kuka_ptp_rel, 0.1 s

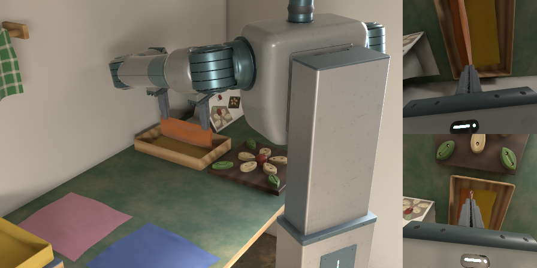R joints 79 9 -98 88 75 -85 51, 594 23 118, 6 -10 -99, -50 86 -12, 3. L joints 75 18 -85 59 -101 77 -109, 767 124 117, 6 -10 -99, -50 86 -12, 2. Torso joints 812. Base. Camera -957 734 890, 83 -37 -43, -42 -91 -2

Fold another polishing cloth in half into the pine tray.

R: PTP_REL {A1 -0.49, A2 -1.38, A3 -0.76, A4 -0.65, A5 -0.97, A6 -0.36, A7 1.05}
R: GRIP(5.5)
L: PTP_REL {A1 -1.00, A2 1.58, A3 0.26, A4 1.69, A5 -0.20, A6 -1.56, A7 -0.02}
L: GRIP(0.0)
